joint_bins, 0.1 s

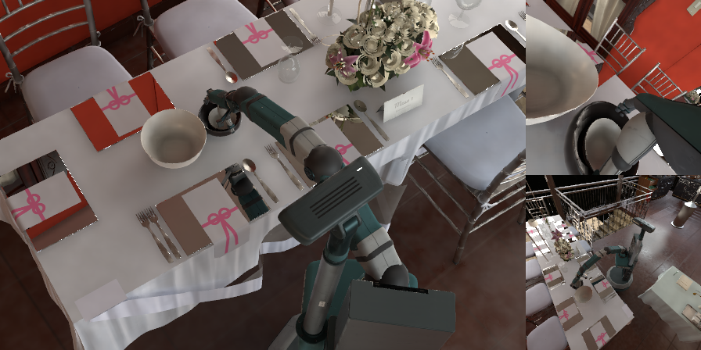R joints -43 54 59 29 0, 601 522 54, 1 0 -100, 73 68 1, 96, tips 16 -23 117, 21 112 121, 4 112 122. Torso joints 476. Camera -721 308 1999, 50 2 -86, 12 -99 4

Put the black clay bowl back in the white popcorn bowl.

129 127 126 131 127 255 128 128 128 128 128 128 128 128 128 128
